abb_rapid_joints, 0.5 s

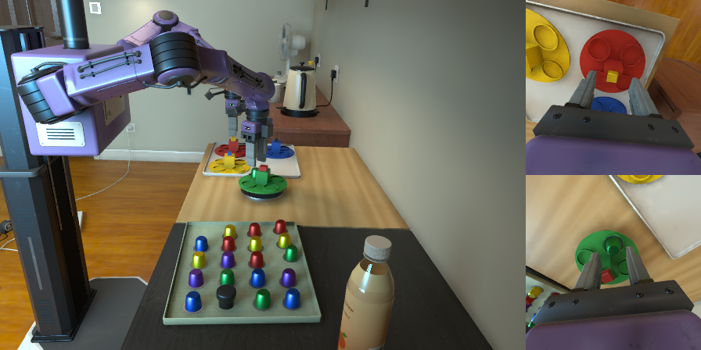R joints 111 13 61 82 90 83 -106, 531 -26 90, 1 0 -100, 62 79 0, 42. L joints 140 53 27 113 -49 -74 56, 463 297 86, 0 0 -100, 7 100 0, 56. Torso joints 648. Base. Camera 457 -1099 490, 8 92 -38, 100 -7 3
T_ROB_R: MoveAbsJ [110.6,13.1,60.7,82.3,90.3,83.0,-106.0], vmax, fine, tool0;
T_ROB_R: g_MoveTo 42.1;
T_ROB_L: MoveAbsJ [139.7,52.6,27.2,113.1,-49.3,-73.9,56.2], vmax, fine, tool0;
T_ROB_L: g_MoveTo 55.6;
Set_torso [647.5];
Set_base [0.0,0.0,0.0];

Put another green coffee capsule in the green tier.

T_ROB_R: MoveAbsJ [118.1,28.2,57.4,88.4,90.1,87.9,-118.2], vmax, fine, tool0;
T_ROB_L: MoveAbsJ [139.7,52.7,27.2,113.1,-49.3,-73.9,56.2], vmax, fine, tool0;
